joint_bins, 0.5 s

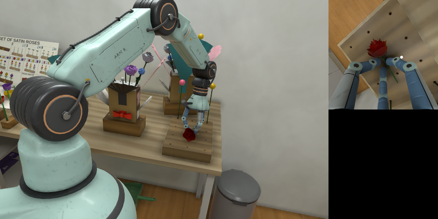R joints 59 55 75 0 62 -54, 230 -488 26, -23 17 -96, 96 -8 -25, 16, tips 0 -16 146, 14 8 147, -14 8 147. Torso joints 273. Base. Camera -524 -73 570, 83 -31 -47, -31 -95 7

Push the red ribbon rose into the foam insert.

128 126 125 128 132 128 75 128 115 128 140 135 128 117 135 128 128 128 128 128
